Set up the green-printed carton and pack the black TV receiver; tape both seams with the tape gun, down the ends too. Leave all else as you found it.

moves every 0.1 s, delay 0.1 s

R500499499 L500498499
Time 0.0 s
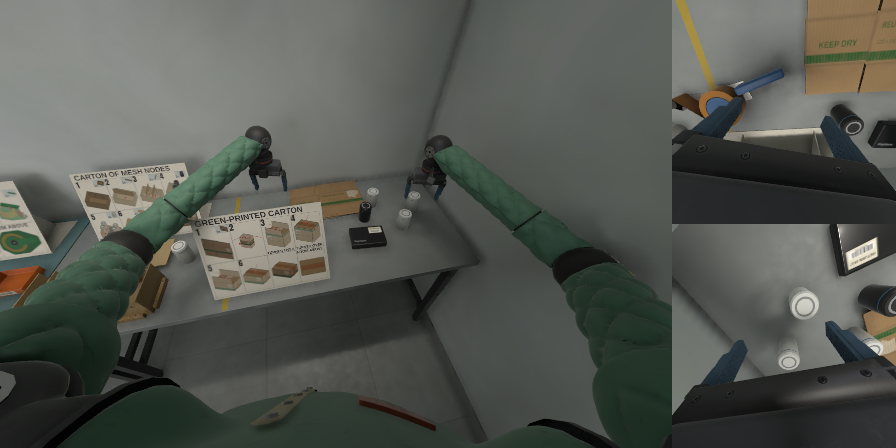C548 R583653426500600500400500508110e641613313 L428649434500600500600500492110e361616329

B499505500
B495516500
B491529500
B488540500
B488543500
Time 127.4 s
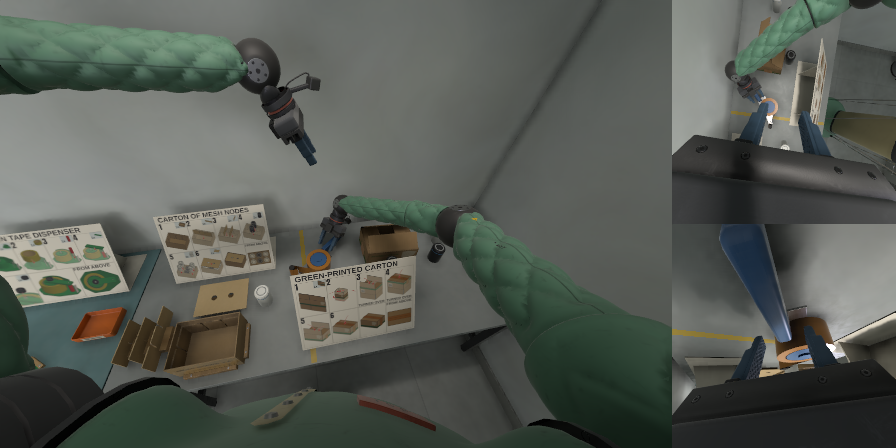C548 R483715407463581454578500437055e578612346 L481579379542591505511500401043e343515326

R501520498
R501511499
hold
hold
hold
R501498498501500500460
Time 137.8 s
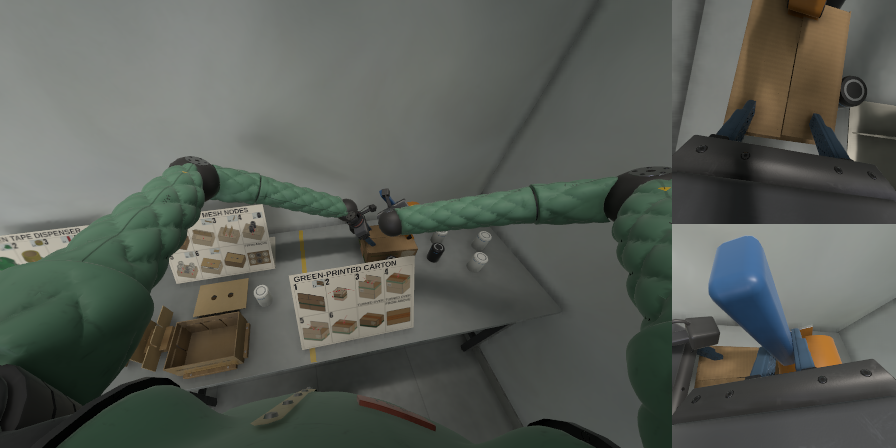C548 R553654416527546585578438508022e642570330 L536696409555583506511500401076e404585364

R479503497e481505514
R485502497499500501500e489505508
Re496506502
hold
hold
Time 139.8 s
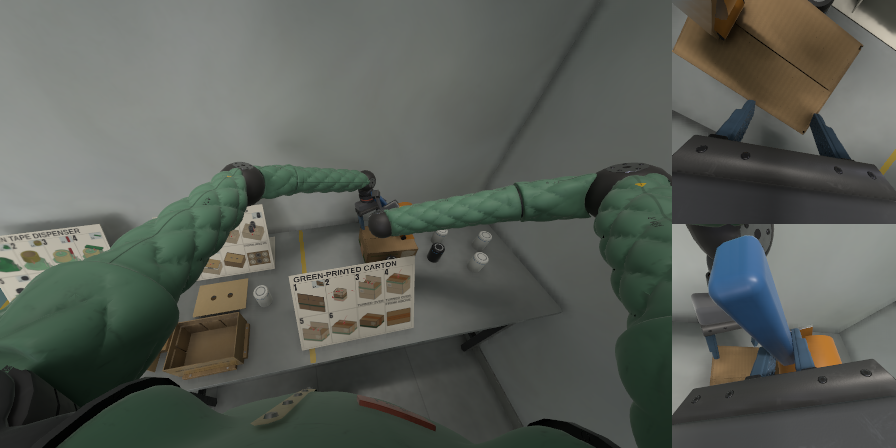C548 R547654414528545585577437508022e637570332 L537693424515595473407504463078e436590365

L507503499504528505500e546504496
L504503500503518503500
L501504500502508502500
L498506500
L499506498
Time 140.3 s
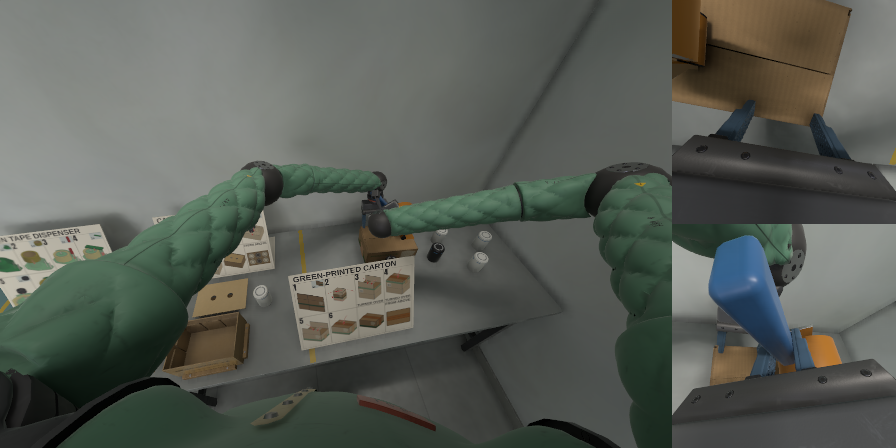C548 R547654415528545585577437508022e637570333 L539696424502597474401500490078e445590365

L499506499
R498502498 L499507498
R489506498500500497500 L499508498
R478511497500500491500
R470515497501500488500
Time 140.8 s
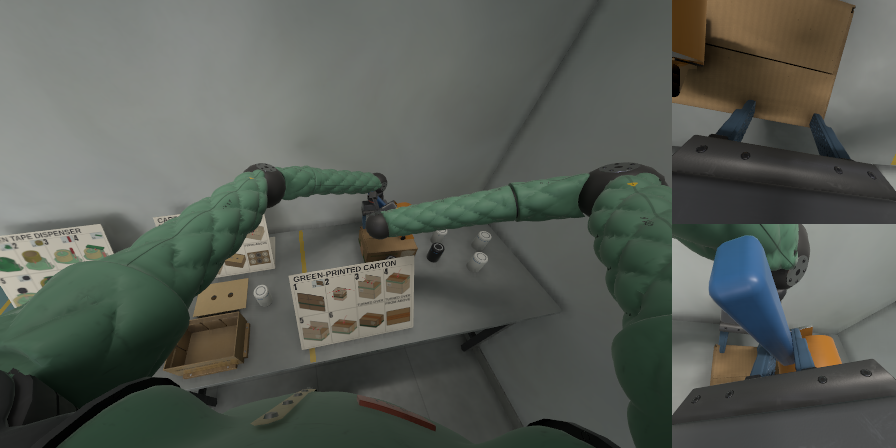C547 R543656415531542585572431507022e631572338 L539697425503597475401500490077e446591366

R468516498501500489500
R470516497501500490500
R471517496500500490500e460514518 L499508498
R471518496500500491500e460515516
R470517496500500492500e460517514
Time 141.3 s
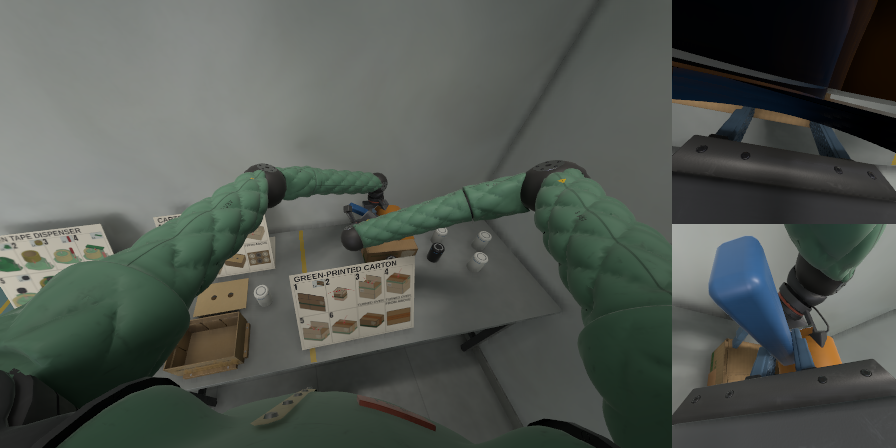C548 R529664414541531586553415505022e610578348 L539697425503597474401500489077e448592366

R468512495500500496500e467516510
R466505495e471513508
R464502495
R466501495
R466501495
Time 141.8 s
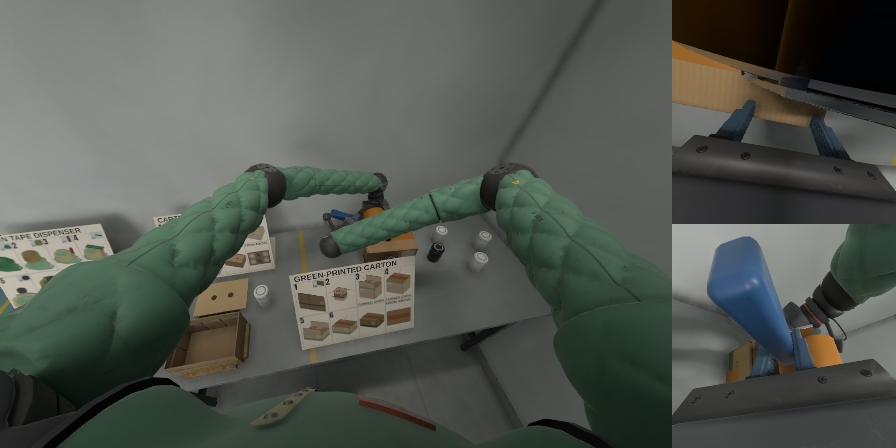C548 R513667412543527586546412504022e594583353 L540697425503597474401500489077e448591366

R465501496
R465501496
R465501495
R465501495
R466500495
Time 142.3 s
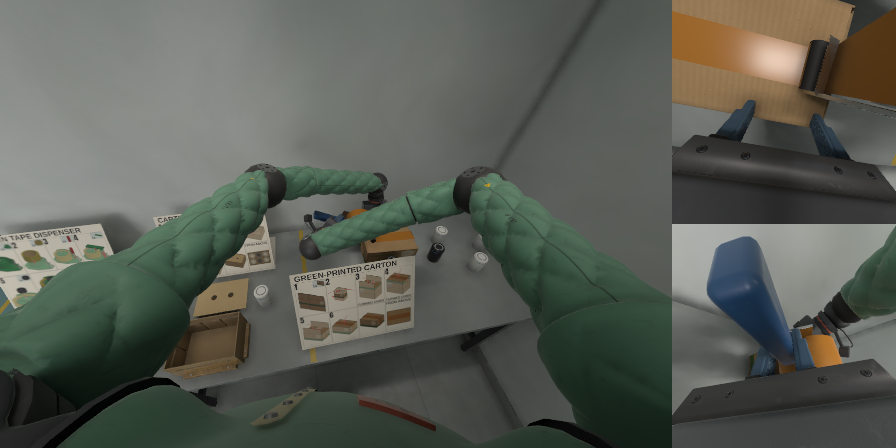C548 R496667410543527586547412504022e580587355 L540697425503597474401500489077e448591366

R476495496499499505500
R489489498499499506500
R496490499499500506500
R498495499500500503500
R500501498500500502500
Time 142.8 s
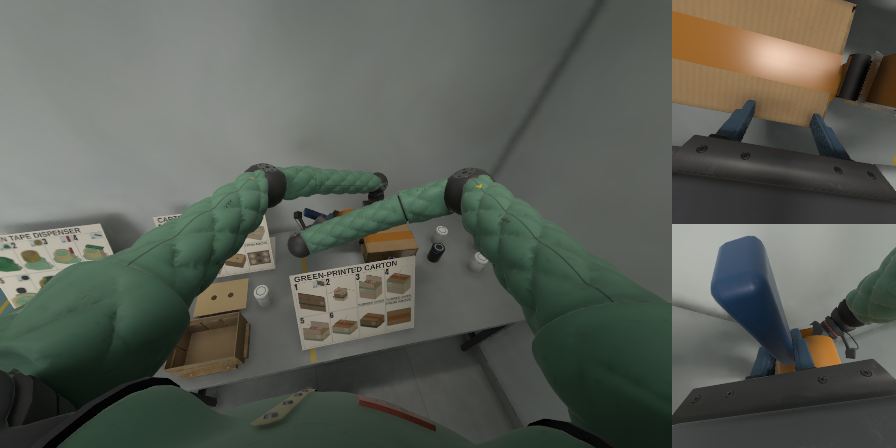C548 R489664409540532586554416506022e578588355 L540696425503597474401500490077e448591365

R504502499500500501500
R508502500
R510501500
R507500499
R504499499
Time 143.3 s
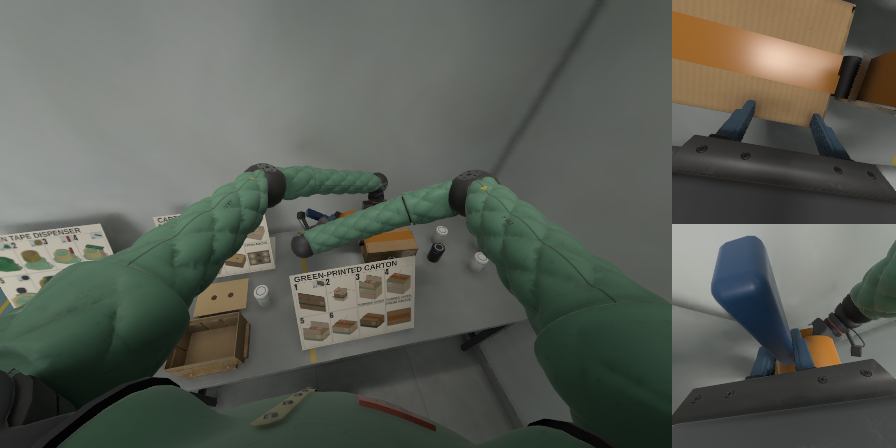C548 R492666409538534586557418507022e582589354 L540697425503597475401500490077e448591365

hold
hold
R504505500
R505511500
R505515500
R504515500
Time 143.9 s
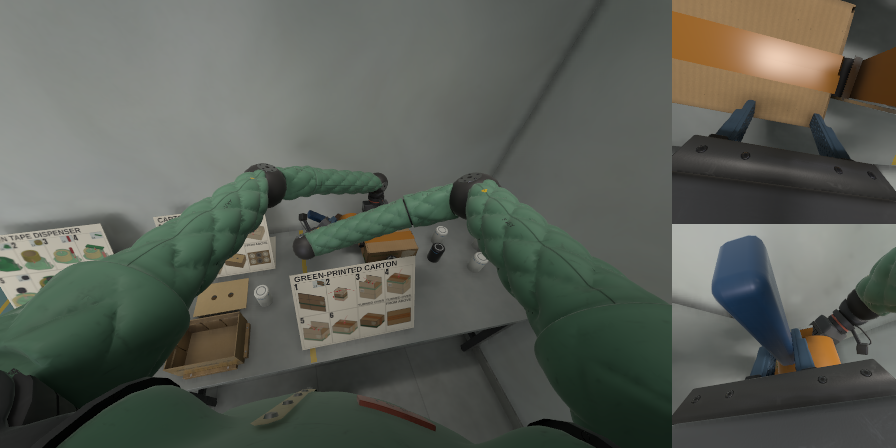C548 R492670409538534586558419507022e582591354 L540697425503597475401500489077e448591365

R503515500
R504514500
R507506500501500499500
R510496501500500502500
R512490501500501503500
